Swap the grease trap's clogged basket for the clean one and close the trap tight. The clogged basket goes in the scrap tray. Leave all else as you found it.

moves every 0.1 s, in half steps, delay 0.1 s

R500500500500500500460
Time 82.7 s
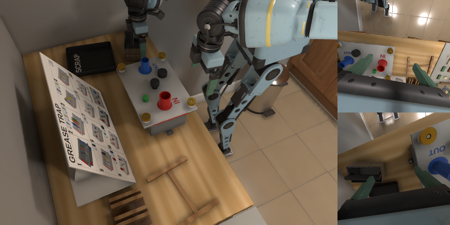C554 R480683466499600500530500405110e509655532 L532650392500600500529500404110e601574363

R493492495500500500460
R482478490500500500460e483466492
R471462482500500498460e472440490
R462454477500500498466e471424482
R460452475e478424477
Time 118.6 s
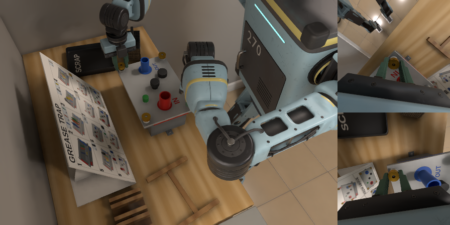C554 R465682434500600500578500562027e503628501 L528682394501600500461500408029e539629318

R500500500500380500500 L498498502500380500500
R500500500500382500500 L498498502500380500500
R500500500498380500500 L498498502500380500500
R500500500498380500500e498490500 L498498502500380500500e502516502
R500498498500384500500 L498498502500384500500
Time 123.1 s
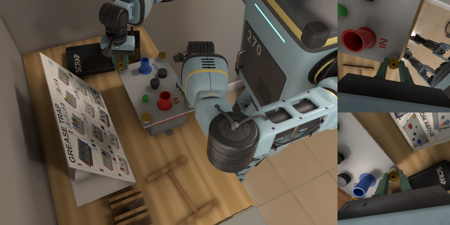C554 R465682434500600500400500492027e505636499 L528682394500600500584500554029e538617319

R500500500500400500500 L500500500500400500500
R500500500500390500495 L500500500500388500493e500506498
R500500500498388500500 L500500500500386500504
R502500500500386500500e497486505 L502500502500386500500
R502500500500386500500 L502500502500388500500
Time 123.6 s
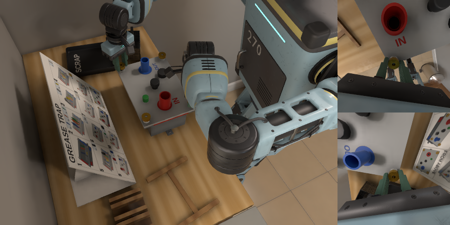C554 R465682434500600500452500412027e504633500 L528682394500600500500500600029e538620318

R500500500498386500500 L502500502500388500500
R500498500498386500500 L500500502500386500500e500506500
R500498500500386500500 L500500502500386500500
R500498500500386500500e498486500 L500500502500386500500
R502498500500386498500 L500500502500386500500
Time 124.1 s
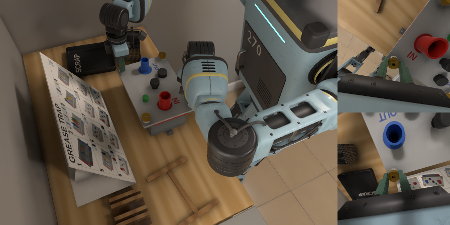C554 R465682434499600500553501415027e504631500 L528682394500600500413500549029e538622318

R502498500500388498500 L500500502500386500500
R502498500498388498500 L500500502500386500500
R502498500500386498500e498488500 L500500502500386500500
R500498500500386500500 L500500502500386500500
R500498500500386498500 L500500502500388500500e500510502
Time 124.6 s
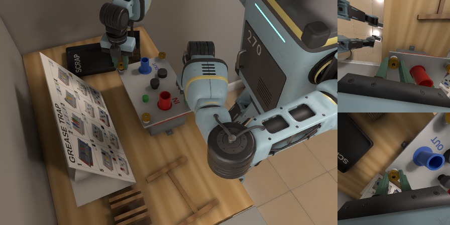C554 R465682434499600500600501503027e504629501 L528682394500600500414500449029e539626318

R500498500500386498500 L500500502500386500500
R500500500500386500500 L500500502500386500500
R500500500498386500500e498488502 L500500502500388500500
R500498500498386500500 L500500502500388500500
R500498500498388500500 L500498500500386500500e502510500
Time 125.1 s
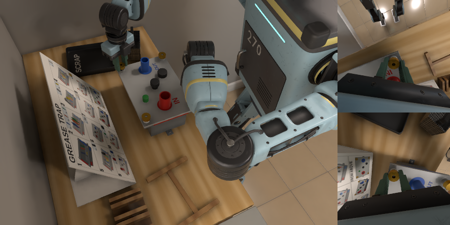C554 R465682434500600500546500589027e503626501 L528682394500600499501499400029e539631319

R500496500500388500500 L500496500500386500500
R500494500500386500500 L500494500500386500500
R500494500500386500500e498488500 L500494500500388500500
R500496500498392500500 L500494500500392502500
R500496500498404500500 L500496502500402502500
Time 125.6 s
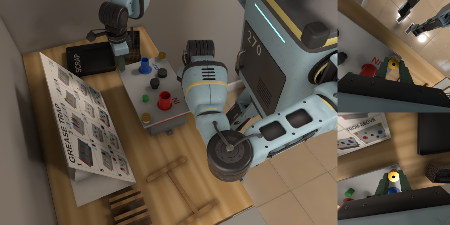C554 R465681433500600500447500585027e503624501 L528680394500600500587500451029e540634319

R500496500500440500500 L500498502500440500500
R500498500
R500500500500496500500 L500500500500496500500
hold
hold
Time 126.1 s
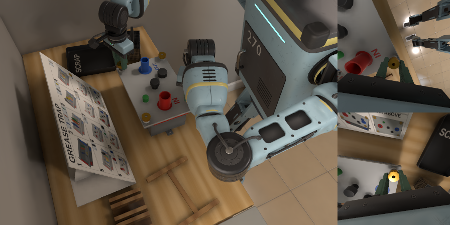C554 R465681434500600500426500568027e503624501 L528680394500600500597500476029e540636319

R500488500 L500488500e498486498
R501476504500506500500 L500476498500502500500
R505468520500528500500 L502470488500514500500
R510476539500554500500 L506474471500526500500
R513494561500574500500 L509496448500534500500
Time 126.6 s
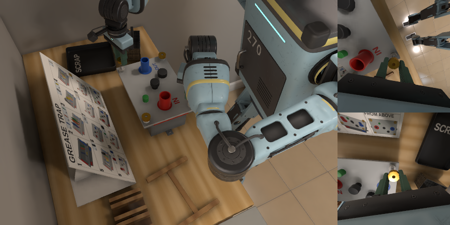C554 R466675438500600500442500581027e504622505 L529675391500600500594500467029e541632316

R515518577500588500500e532502566 L510522430500538500500
R515546575500596500500e533512562 L511550424500544498500
R513564565502602500500e531522550 L512564428500548498500
R511582549502606498500e525532533 L510578440500548500500
R505584534500606500500 L507580452500548500500
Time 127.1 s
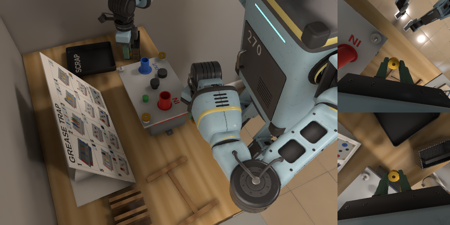C554 R469688455500600500527500596027e512627519 L532688373500600500573500432029e553636299

R503582522500600500500 L505578465500546500500
R502574514500594500500 L503572477500542500500
R501564506500582500500 L502564488500536500500
R500554502502568500500 L501556494500530500500
R500542502502540500500 L502542498500518500500
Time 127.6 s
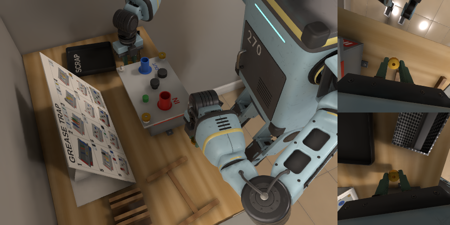C554 R470707459500600500588500547027e515636519 L532707367501600500544500410029e559643296

R500532500 L502532500e501508504
R500522500 L500522502
R500514500 L498514500500500502500
R500506500
R500502500
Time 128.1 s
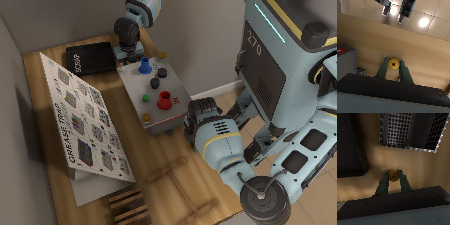C554 R470713459500600500591499541027e515638518 L532712367500600500541500409029e560644297

L500500500
hold
R500500500500502500513 L500500500500500500511
hold
hold
hold
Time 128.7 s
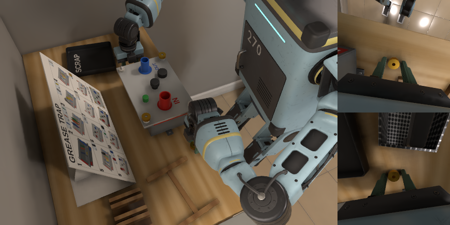C554 R470713459500600500591500541040e515638518 L532712367500600500541500409040e560645297

R500496500 L500498500
R500482500 L500484500
R500464498498504502500e499478508 L500464500500504500500
R499440496500526502500 L499440504500530500500
R499422492500554500500 L499420510500562500500
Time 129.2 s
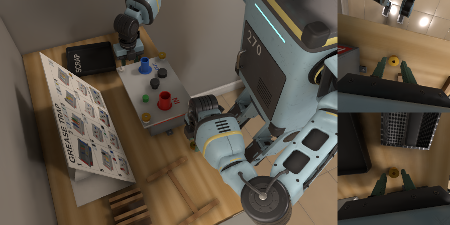C554 R469705458499600500594501533040e515634520 L532705367500600500533500406040e559640296

R497412478500574498500 L497408525500586500500
R493404465500588498500 L494402539500598500500
R490406447500596500500 L490408556498608498500e444434544
R487418435500600500500 L488420568498612498500e440440559
R485438425500598498500 L487438577500610500500e443456569
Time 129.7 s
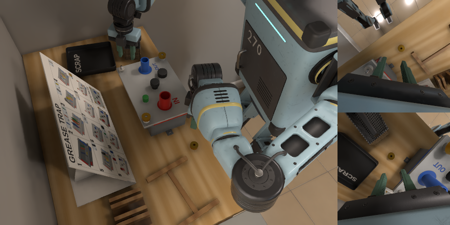C554 R467681447499600500589501455040e509629513 L530680380500600499445500417040e546624305

R485460425500594498500e466488434 L489460578500604500500e451472570
R489490439502584500500 L491490564500594500500
R492516459500568500500 L492518546500576500500
R497540478500540500500 L497538523502544500500
R497542492 L499540508
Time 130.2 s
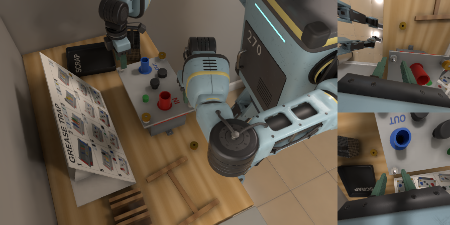C554 R465680434500600500542500409040e504630500 L528680394500600500403500477040e538623318

R500534500 L500534500500502500500
R500524500 L500524500
L500512500
R500504500
hold
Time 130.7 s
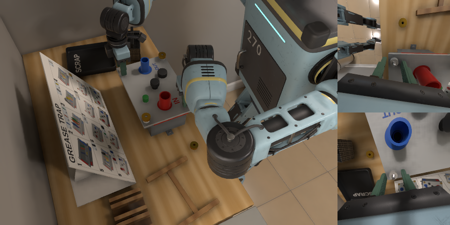C554 R465686433500600500541500409040e504632500 L528685394500600500403500477040e538626319

hold
R500500502500500500478 L500500500500500500478
hold
R500500500
hold
R500484498 L500484500
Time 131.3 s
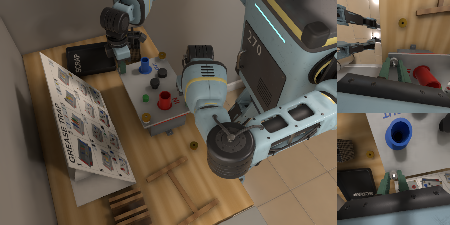C554 R465686434500600500541500409021e504632500 L528685394500600500403500477021e538626319

R500456500500500500496 L500458500500500500496
R490444503500514500500 L504452483500516500500
R475456508500542500500 L509472452500546500500
R451486511500564500500e492488485 L515506423500572500500
R432522516500576500500e492500475 L519536404500586500500
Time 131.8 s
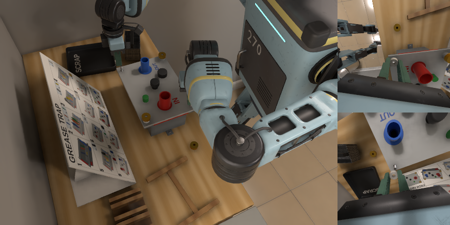C554 R459676435500600500515500401021e503628499 L530678385500600500400500508020e543622310

R424550519500584500500e493516467 L520554400500592498500e562504412
R432568516500586500500e495526462 L519560404500596500500e564496422
R444580516500586500500 L518564411500598500500e563502432
R457582512502584502500 L517566419500596500500e561508443
R467582509502584502500 L516568425500596500500
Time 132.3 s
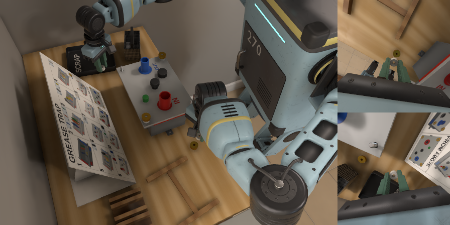C554 R443694439501600500441501419021e502634489 L535695361500600500442500581020e559623290

R480580505500580502500 L514568439500590500500
R488572504500572502500 L510566454500582500500
R494556503500546502500 L506554475500556502500
R498540500500520502500 L503538490
R500526500500504500500 L500524500500504500500
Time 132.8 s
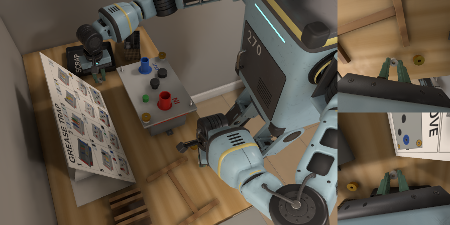C554 R440710440500600500409500459021e503642482 L538710350500600500496500600020e567627285

R502518500 L498516502
R500510500 L500510500
R500504500 L500504500
R500502500
hold
R500502500500500500525 L500502500500500500526
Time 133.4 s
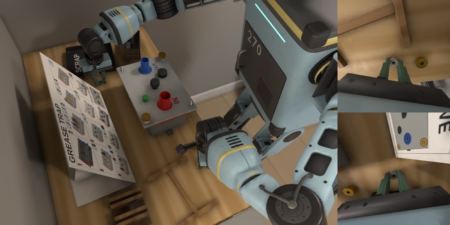C554 R440713440500600500409500459021e503643481 L537712350500600500496500600020e566628285

hold
hold
hold
hold
R500482500 L500482500
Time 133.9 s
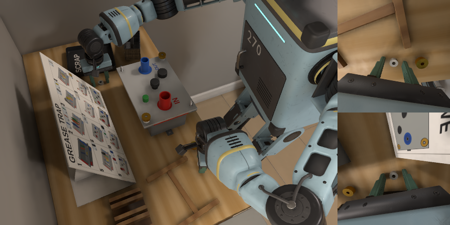C554 R440713440500600500409500459046e503643481 L537712350500600500497500600046e566629285

R500458500 L500458500
R512426502500502500500 L483442508500508500500
R531404506500506500500e498464559 L461440522500518500500e466460519
R554402508500508500500e505464576 L442440535500526500500
R575416514500510498500e513474579 L433442540498528500500
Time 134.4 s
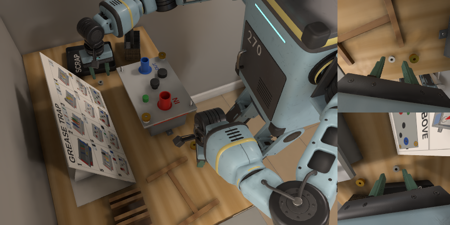C554 R444696440499600500408499462046e503636493 L532700353500600501505500600046e561620288

R593430517500512498500e520486580 L429446540498530500500
R610436519500514498500e528488581 L420442546500534500500
R624448519500514498500e531490578 L416444548500538500500
R630456522500514498500 L412444551500540500500
R632470521502514498500 L414452549500540500500
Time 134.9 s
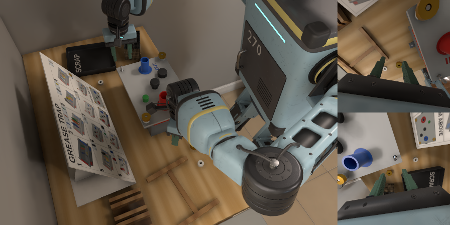C554 R472678445499600500404499472046e511633514 L511685365500600500536500593046e547612302

R626480520502514498500 L418456546500536500500
R614496518500514498500 L427472541500534500500
R593516515500512498500 L440492535500530502500
R564532509500508498500 L457512524500522502500
R531542504 L479532511
